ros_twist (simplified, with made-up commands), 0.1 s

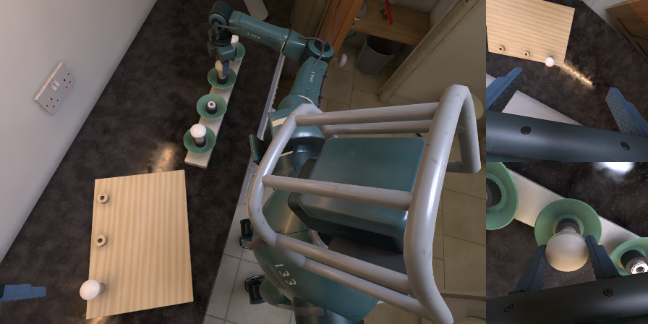R 163 -645 138, -2 -2 -100, -30 95 -2, 48. L 447 102 546, 0 0 -100, 0 100 0, 110. Base. Camera 227 49 903, -11 -38 -92, -99 12 7

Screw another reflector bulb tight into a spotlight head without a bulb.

right_twist: {linear: {x: 0.002, y: 0.004, z: 0.003}, angular: {x: 0.00, y: 0.00, z: 0.00}}
right_gripper: {position: 0.046}
left_twist: {linear: {x: 0.000, y: 0.000, z: 0.000}, angular: {x: 0.00, y: 0.00, z: 0.00}}
left_gripper: {position: 0.110}
cmd_vel: {linear: {x: 0.000, y: 0.000}, angular: {z: 0.00}}
